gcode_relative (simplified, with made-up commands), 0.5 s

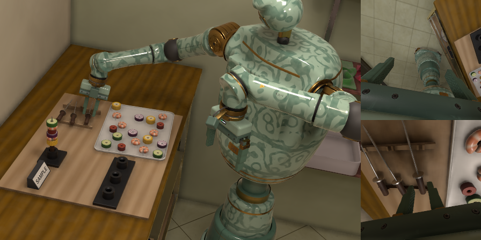R 363 -594 63, 26 6 -96, -79 59 -17, 28. L 410 210 413, 0 0 -100, 0 -100 0, 110. Base. Camera 1271 1033 1254, -54 -64 -54, -80 58 12

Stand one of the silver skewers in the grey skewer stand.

T1 G91 G1 X3.3 Y-3.0 Z-24.9 A0.4 B0.6 C0.0 S27.7
